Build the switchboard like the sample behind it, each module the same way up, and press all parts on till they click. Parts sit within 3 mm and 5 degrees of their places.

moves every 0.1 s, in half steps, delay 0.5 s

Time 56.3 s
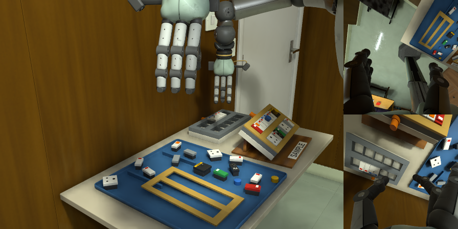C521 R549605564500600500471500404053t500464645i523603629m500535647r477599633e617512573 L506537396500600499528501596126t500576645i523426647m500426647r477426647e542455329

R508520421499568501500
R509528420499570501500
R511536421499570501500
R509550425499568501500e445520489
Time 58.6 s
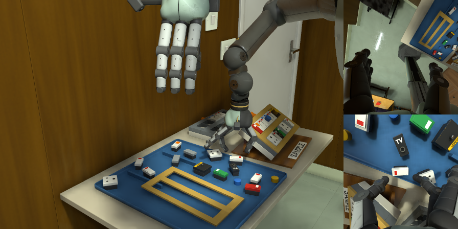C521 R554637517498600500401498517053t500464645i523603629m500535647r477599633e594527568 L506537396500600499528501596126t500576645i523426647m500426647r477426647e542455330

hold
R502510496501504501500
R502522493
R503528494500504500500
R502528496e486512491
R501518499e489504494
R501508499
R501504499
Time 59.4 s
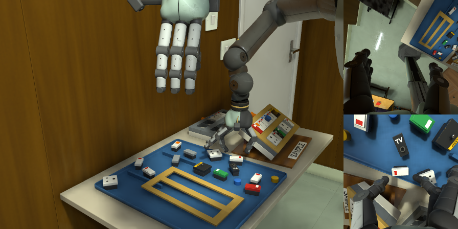C521 R554638517498600500402498519053t500464645i523603629m500535647r477599633e593529567 L506537396500600499528501596126t500576645i523426647m500426647r477426647e542455330

hold
hold
Rt500502500m500498500
Rt500505500m500495500
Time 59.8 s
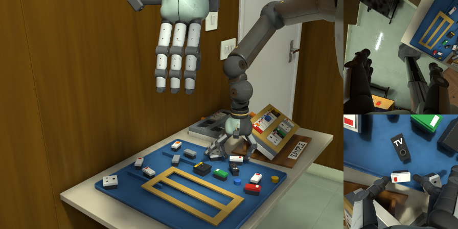C521 R554644516498600500402498520053t500464645i523603629m500535647r477599633e592531566 L506537396500600499527501596126t500576645i523426647m500426647r477426647e542455329

hold
Rt500505500m500495500
Rt500505500m500495500
Rt500502500
Rt500509498i500496503m500486497r500502498
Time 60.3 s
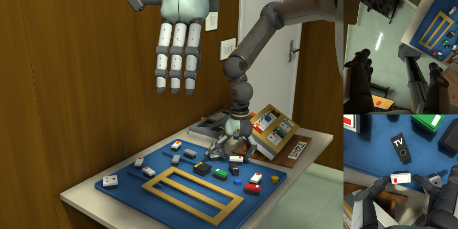C521 R554644516498600500402498520051t500465645i523603629m500533647r477599633e592531566 L506537396500600499528500596126t500576645i523426647m500426647r477426647e542455329

Rt500516495i500494505m500476492r500499501
R501496499t500520494i500494505m500472489r500496503
R501484499i500494505r500495504
R501466501t500520494i500494505m500471490r500494504
R500446508i500493505r500494504
R497430520i500493504
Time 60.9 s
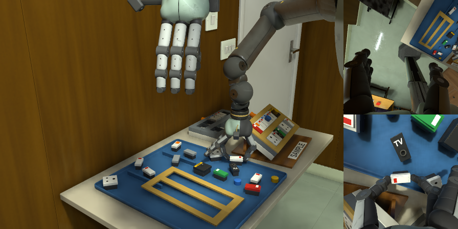C521 R554644516498600500402498520040t500470645i523600631m500528647r477598633e592531566 L506537396500600499528500596126t500576645i523426647m500426647r477426647e542455329

R482432550t500520494i500494504m500471489r500494503
R469444581i500493504r500494503
R463458601i500493504r500494503
R466470604500498500500i500496502r500494503e524472508
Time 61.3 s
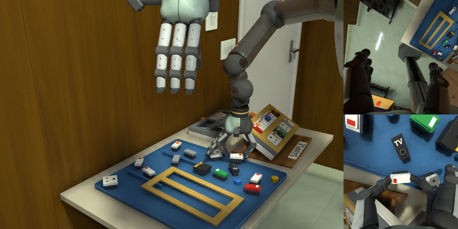C521 R554639516498600500402498520039t500471645i523594637m500527646r477592638e594527567 L506538396500600499528500596126t500576645i523426647m500426647r477426647e542455329

R472480593500482500500i500497502r500494503e515480505
R476484580500464500500i500497501r500495502e504488502
R484488565501448499500
R487490553501438499500
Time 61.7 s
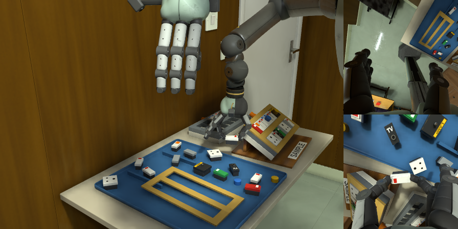C521 R548626530498600500402498520039t500471645i523585642m500527646r477585642e602520571 L506537395500600500528500596126t500576645i523426647m500426647r477426647e542455329

R490494551501434501500i500498501
R490494548501434501500
R493496548501434499500
R493496545501434499500
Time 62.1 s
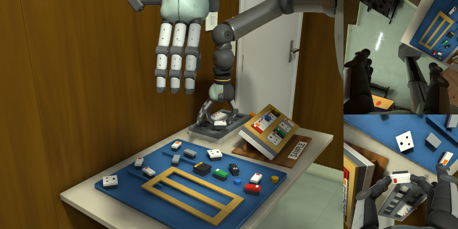C521 R542622550498600499400498501039t500471645i523580644m500527646r477578645e605517572 L506537396500600499528501596126t500576645i523426647m500426647r477426647e542455329

R494496544500432500500e487490498
R496496542501432501500e489490500
R497498544501432501500e487490498
R499500542500434500500
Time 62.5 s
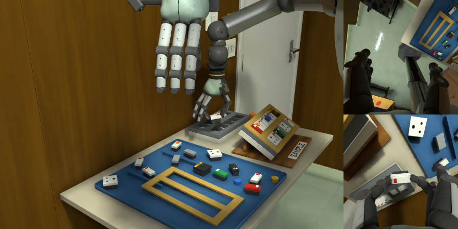C521 R539621561499600499412498453039t500471645i523578645m500527646r477577645e605516572 L506537396500600499528501596126t500576645i523426647m500426647r477426647e542455329

R499500542501434499500
R500502541501432501500
R502502540501432501500
R505502537501432501500
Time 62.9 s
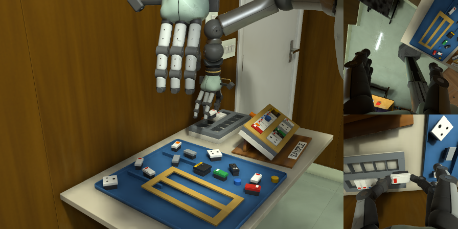C521 R538621571499600499446499416039t500471645i523578645m500527646r477577645e603514571 L506537396500600499528501596126t500576645i523426647m500426647r477426647e542455329

R505504534501432501500
R506506536503432500500
R507510534501434499500
R508512531500436500500e484512498
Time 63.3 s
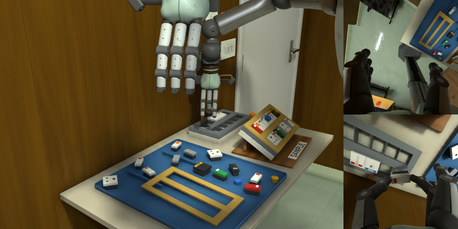C521 R537622581500600499494499400039t500471645i523578645m500527646r477577645e601513571 L506538396500600499527501596126t500576645i523426647m500426647r477426647e542455329

R508518526501442501500e493520498
R506522521501454501500e489520497
R507524513500472500500
R503524503500488500500
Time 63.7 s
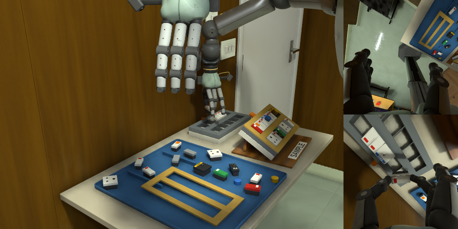C521 R538623590500600500544500410039t500471645i523578645m500527646r477577645e598513570 L506537396500600499528501596126t500576645i523426647m500426647r477426647e542455329

R500516497
R502508496
hold
hold
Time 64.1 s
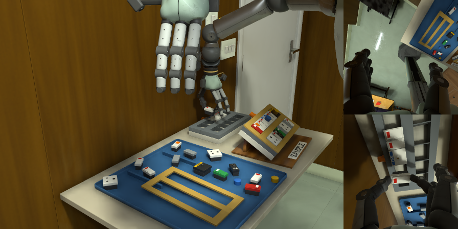C521 R539628596500600500575500434039t500471645i523578645m500527646r477577645e597517570 L506537396500600499528501596126t500576645i523426647m500426647r477426647e542455329

hold
hold
hold
R502496496
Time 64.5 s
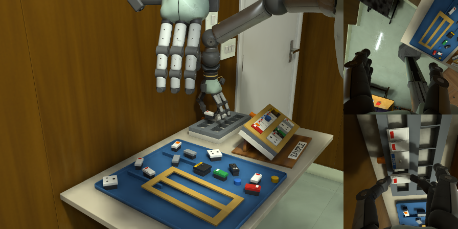C521 R539632596500600500577500436039t500471645i523578645m500527646r477577645e596518569 L506537396500600499528501596126t500576645i523426647m500426647r477426647e542455329

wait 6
R503504497
R503510494
R503512494
R503512497
R503512497
R501508499
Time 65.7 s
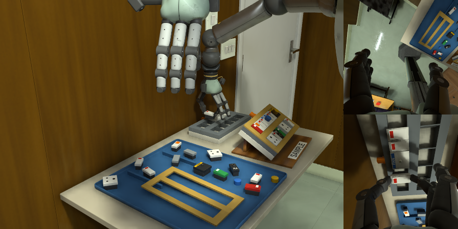C521 R539632596500600500577500436039t500471645i523578645m500527646r477577645e596518569 L506537396500600499528501596126t500576645i523426647m500426647r477426647e542455329

R501508499
R503512497
R503512497
R503512497
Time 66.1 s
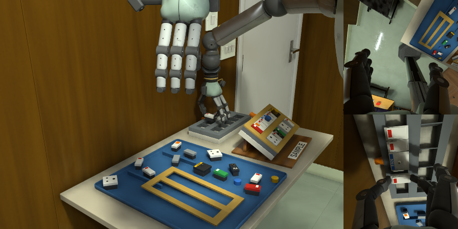C521 R540635595500600500577500436039t500471645i523578645m500527646r477577645e595520569 L506537396500600499528501596126t500576645i523426647m500426647r477426647e542455329

R503512497499500499500
hold
hold
hold
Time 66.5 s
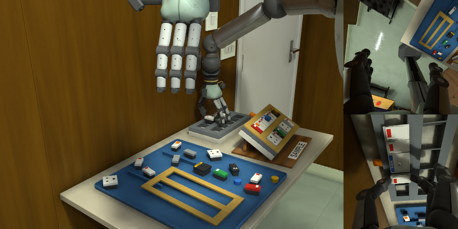C521 R539637596500600500577500436038t500471645i523578645m500527646r477577645e594521568 L506537396500600499528501596126t500576645i523426647m500426647r477426647e542455329

R503500500t500515496m500478493
Rt500505499m500492498
R503498500t500499500m500500501
R504496499m500499500
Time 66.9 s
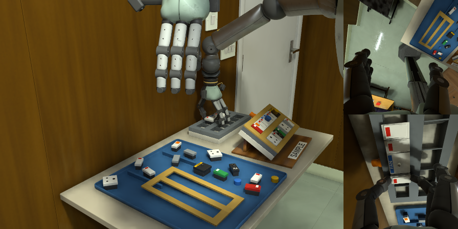C521 R539638595501600499577499436038t500471645i523578645m500527646r477577645e593522568 L506538396500600499528500596126t500576645i523426647m500426647r477426647e542455330

Rt500499500m500499500
R503494497t500499500m500500499
R503484497t500497500m500502500
R501472499t500496500m500503500
R501470499t500497500i500502499r500502499
R503476497t500499500i500513493r500512494
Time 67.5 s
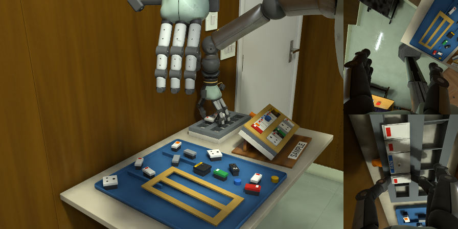C521 R539638595501600499577499436042t500469645i523578645m500529647r477577645e594521568 L506537396500600499527501596126t500576645i523426647m500426647r477426647e542455329

R503484497i500516491r500517491
Ri500515491r500514492
Ri500512491r500513491
Ri500509493r500509492
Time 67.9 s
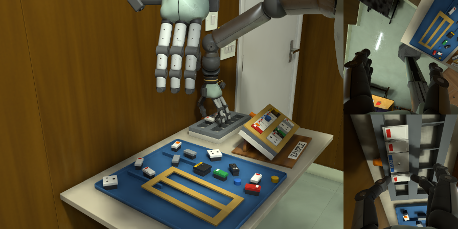C521 R539634596500600499577499436047t500467645i523578645m500531647r477578645e595519569 L506537396500600499528501596126t500576645i523426647m500426647r477426647e542455329

Rt500501500i500507494m500498500r500508494
R501498499503500503500t500505500m500495500
R502498496504500504500t500508500m500491500
R502498496505500506500t500511500m500489500
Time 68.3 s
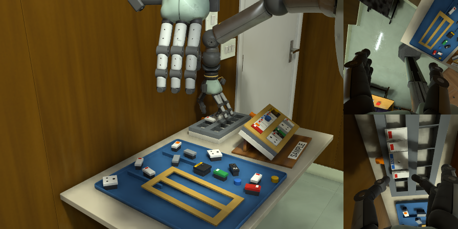C521 R540632595501600499577499436048t500466645i523594636m500532647r477593637e596518569 L506537396500600499528501596126t500576645i523426647m500426647r477426647e542455329

R503498497505498506500t500512500m500489500
R503498497504498504500t500502500m500496499
R502498496504500504500t500505498i500500499m500491497r500496503
Rt500502500i500502498m500498500r500501500
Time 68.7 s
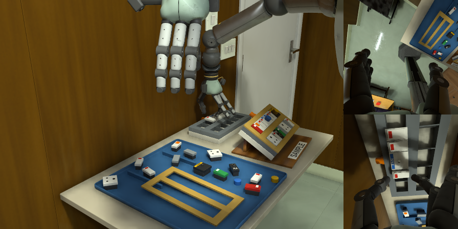C521 R540632596499600500577501436044t500468645i523601631m500529647r477601630e598518570 L506537396500600499528501596126t500576645i523426647m500426647r477426647e542455329

R503498497t500504500m500498501r500501499
R501498499t500503501
Rt500501500m500497499
Rt500504499i500501499m500491497r500496503
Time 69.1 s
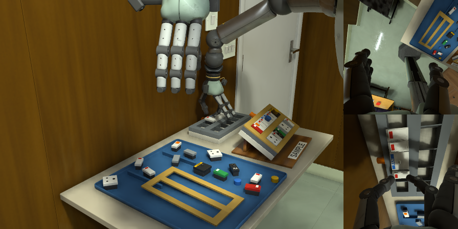C521 R540632595496600504577506437024t500477645i523600631m500519646r477602629e601518571 L506537396500600499528501596126t500576645i523426647m500426647r477426647e542455329

R503500497t500500501i500503497m500499500r500501500
R503508497t500500501i500504496m500503501
R501518499i500504496
R500524497
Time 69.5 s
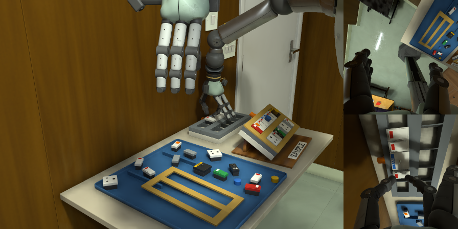C521 R540632595495600505577507437017t500481645i523599632m500516646r477602629e602518571 L506537396500600499528501596126t500576645i523426647m500426647r477426647e542455329

R500526497
R502528496m500502502
R500526494t500502499m500503502
Rt500505498i500503497m500499500r500498502
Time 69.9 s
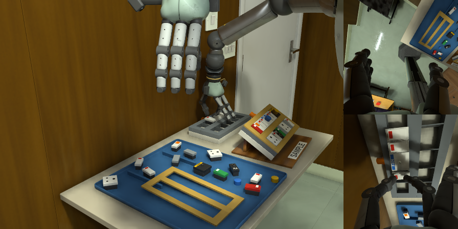C521 R540635595495600505577507437016t500481645i523599633m500515646r477603629e601519571 L506537396500600499528501596126t500576645i523426647m500426647r477426647e542455329

Rt500508498i500501500m500494499r500494505
Rt500510497i500497502m500491498
Ri500495504r500494505
R503514494t500506498i500495504m500495499r500495504
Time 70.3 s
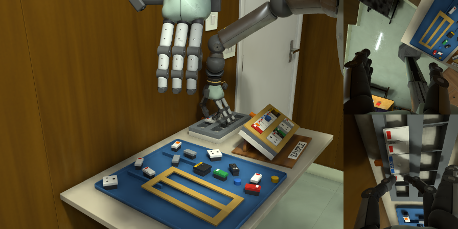C521 R540637596495600505577507436016t500481645i523598633m500514644r477603629e600520570 L506537395500600500528500596126t500576645i523426647m500426647r477426647e542455330

R506490495t500498501i500499501m500505502r500498501
R505468490t500485503i500505496m500518504r500504497
R484456474499508499500t500478502i500508493m500526504r500508494
R460460449500518500500t500480501i500507494m500522502r500507494
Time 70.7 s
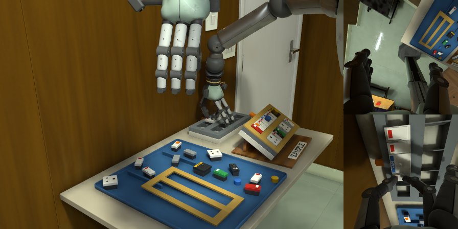C521 R539637596494600506577508436004t500486642i523595635m500508642r477597634e599521570 L506538395500600499528500596126t500576645i523426647m500426647r477426647e542455330

R440472428499524499500e450490484
R429482416497530497500t500493500m500506500r500503498e427496478
R423488413499532499500i500504496
R425492412499530499500r500502498
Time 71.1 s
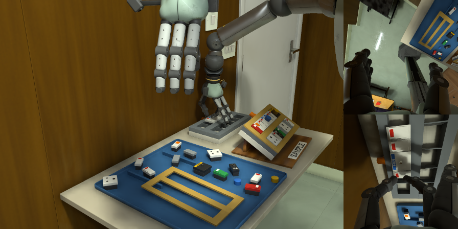C521 R538632594495600505575507435027t500477644i523597634m500521646r477599632e601518571 L506537396500600499527501596126t500576645i523426647m500426647r477426647e542455329

R426494410499532499500i500504496
R426496410497532500500
R428498412497532500500i500504496
R423498410497532500500
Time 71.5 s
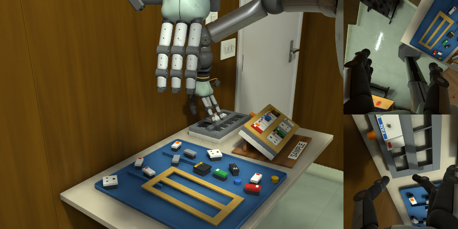C521 R523628576497600504560505420053t500464645i523600632m500534646r477602630e589517567 L506538396500600499527501596126t500576645i523426647m500426647r477426647e542455329

R425500412499532499500
R425502412497532500500
R425504412497532500500e425518414
R425504412499532501500e419518403
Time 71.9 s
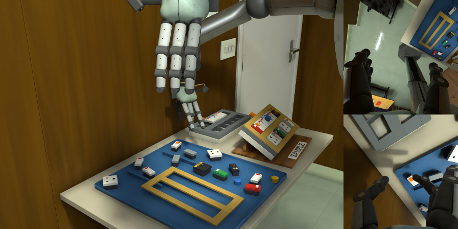C521 R506628557498600503539503408053t500464645i523599632m500535646r477602629e573521558 L506537396500600499528501596126t500576645i523426647m500426647r477426647e542455329

R426508413499530501500
R432514416499530501500
R448514433499524501500
R463516452500518500500e459532369
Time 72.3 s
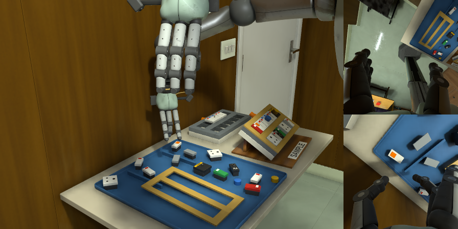C521 R489629537500600501515501401053t500464645i523599632m500535646r477602629e556525542 L506538396500600499527501596126t500576645i523426647m500426647r477426647e542455329

R473514468499514501500e473538372
R478510477500508503500e488534412
R490512487
R502512496501502501500
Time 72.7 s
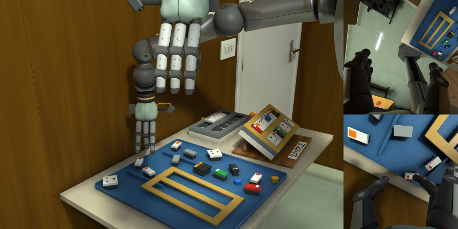C521 R474632520500600500493500400053t500464645i523599632m500535646r477602629e543531517 L506538395500600499527500596126t500576645i523426647m500426647r477426647e542455329

R506506503
Re501496510
hold
hold
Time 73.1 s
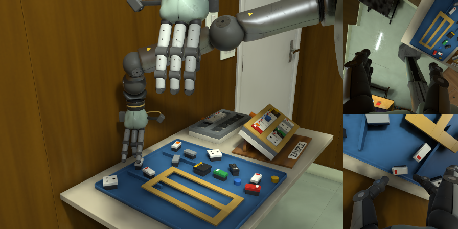C521 R469635514500600500487500401053t500464645i523599632m500535646r477602629e540537498 L506538395500600500528500596126t500576645i523426647m500426647r477426647e542455329

hold
hold
hold
hold
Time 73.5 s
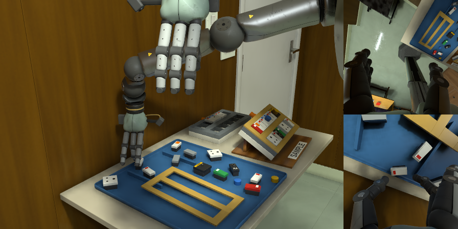C521 R468636514500600500486500401053t500464645i523599632m500535646r477602629e540536499 L506538395500600499528500596126t500576645i523426647m500426647r477426647e542455329

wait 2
R511510503
R515524508
R514532506
R507530504
R507522502
R507512502
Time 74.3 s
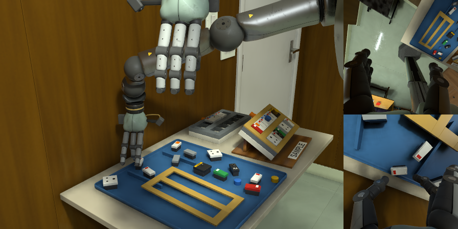C521 R468637514500600500486500401053t500464645i523599632m500535646r477602629e540537499 L506538395500600500527500596126t500576645i523426647m500426647r477426647e542455329

hold
hold
hold
hold
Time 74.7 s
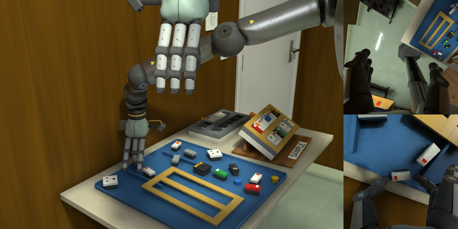C521 R470644515500600500486500401053t500464645i523599632m500535646r477602629e541542498 L506538395500600500528500596126t500576645i523426647m500426647r477426647e542455329

hold
R510496502e500494508
R513496502
R511496503
hold
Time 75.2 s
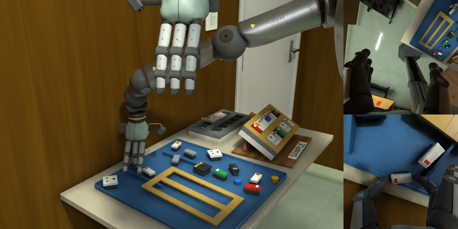C521 R470645515500600500486500401053t500464645i523599632m500535646r477602629e541543498 L506538395500600500528500596126t500576645i523426647m500426647r477426647e542455329

hold
hold
Rt500503500i500504497m500497500
Rt500505500m500495500
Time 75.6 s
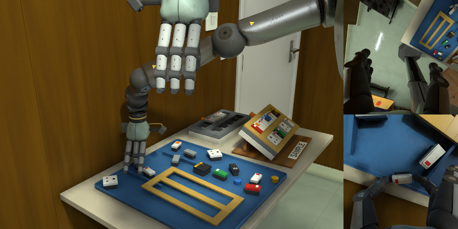C521 R470645516500600500486500401053t500464645i523599632m500535646r477602629e541541500 L506538395500600500528500596126t500576645i523426647m500426647r477426647e542455329

hold
Rt500505500m500495500
Rt500505500m500495500
Rt500501500m500499500
Rt500507499i500498502m500490498r500498502
Rt500514496i500495504m500479493r500494505
